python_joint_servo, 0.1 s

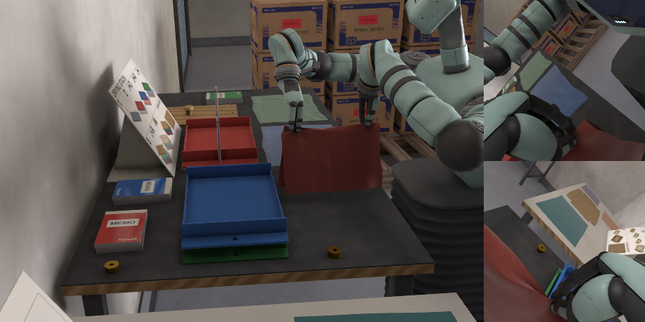R joints 108 24 -51 70 125 -92 9, 534 123 1021, 0 1 -100, 4 100 1, 0, tips 13 38 103, 17 47 106, 2 44 103. L joints 88 79 -36 131 149 -87 11, 359 126 1021, 1 1 -100, 4 100 1, 0, tips 15 -42 100, 20 -50 105, 4 -46 104. Torso joints 139. Base. Camera 725 1304 1444, -5 -92 -39, -100 6 -3
right.servo_j([1.893, 0.422, -0.896, 1.214, 2.188, -1.602, 0.153])
right.gripper.move(0.000)
right.move_thumb(0.013, 0.038, 0.103)
right.move_index(0.017, 0.047, 0.106)
right.move_middle(0.002, 0.044, 0.103)
left.servo_j([1.533, 1.378, -0.622, 2.283, 2.605, -1.513, 0.192])
left.gripper.move(0.000)
left.move_thumb(0.015, -0.042, 0.100)
left.move_index(0.020, -0.050, 0.105)
left.move_middle(0.004, -0.046, 0.104)
torso.move(0.139)
base.move(0.000, 0.000, 0.000)

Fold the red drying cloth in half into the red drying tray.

right.servo_j([1.868, 0.485, -0.894, 1.309, 2.147, -1.557, 0.219])
right.move_thumb(0.017, 0.064, 0.088)
right.move_index(0.016, 0.025, 0.094)
right.move_middle(0.004, 0.037, 0.099)
left.servo_j([1.588, 1.334, -0.661, 2.250, 2.644, -1.588, 0.189])
left.move_thumb(0.017, -0.061, 0.089)
left.move_index(0.016, -0.031, 0.096)
left.move_middle(0.004, -0.038, 0.100)
